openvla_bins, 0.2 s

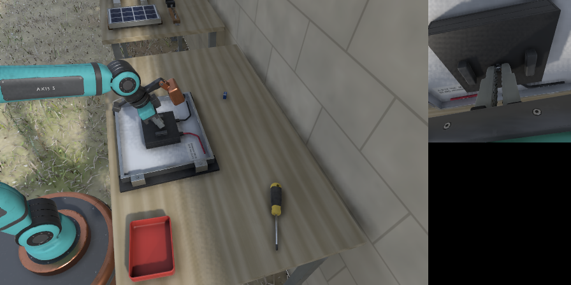R -190 -69 966, 33 52 79, -34 -71 61, 8. Camera 734, 3 -66 -75

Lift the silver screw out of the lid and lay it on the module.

128 127 127 129 100 98 15
